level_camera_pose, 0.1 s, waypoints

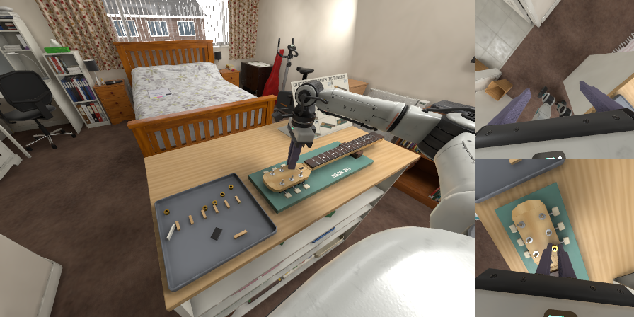R 200 402 475, 0 100 0, 3 0 100, 15. L -470 265 51, 0 100 0, 17 0 99, 128. Base. Camera 467, 0 62 78, 100 0 0
R550601369500600500503500600015 L382566263500600500517500599128 B500500500

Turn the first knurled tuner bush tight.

R550600369500600500552500586000 L382566263500600500518500598128
